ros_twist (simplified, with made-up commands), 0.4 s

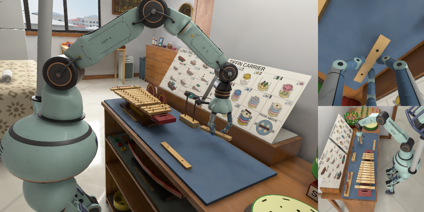R 521 -261 97, 1 -1 -100, 97 24 0, 29, tips 0 -24 146, 19 11 147, -19 12 147. Base. Camera -144 -860 501, 49 80 -34, 86 -50 7

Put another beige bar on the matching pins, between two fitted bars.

twist: {linear: {x: -0.080, y: 0.214, z: 0.064}, angular: {x: 0.00, y: 0.00, z: 0.82}}
gripper: {position: 0.015}
thumb: {thumb_x: 0.000, thumb_y: 0.000, thumb_z: 0.000}
index: {index_x: 0.000, index_y: 0.000, index_z: 0.000}
middle: {middle_x: 0.000, middle_y: 0.000, middle_z: 0.000}
cmd_vel: {linear: {x: 0.000, y: 0.000}, angular: {z: 0.000}}
